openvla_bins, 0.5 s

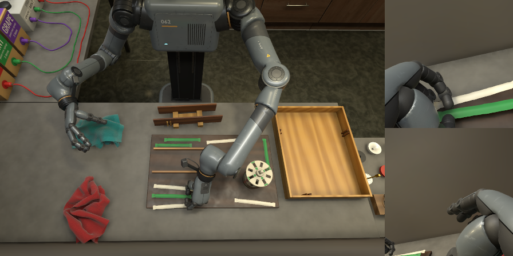R -347 18 817, 80 53 29, -23 71 -67, 96, tips 17 -13 122, 29 106 123, 6 107 125, -18 107 121. L -20 267 880, -46 37 81, -15 -93 33, 0, tips 17 -33 108, 25 -57 109, 6 -44 66, -13 -41 59. Base. Camera 945, 2 -41 -91

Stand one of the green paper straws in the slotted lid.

128 128 128 128 128 128 255 128 128 128 128 128 128 128 128 128 128 128 128 130 126 125 128 130 127 0 128 128 128 128 128 128 128 128 128 128 127 127 128 128 128
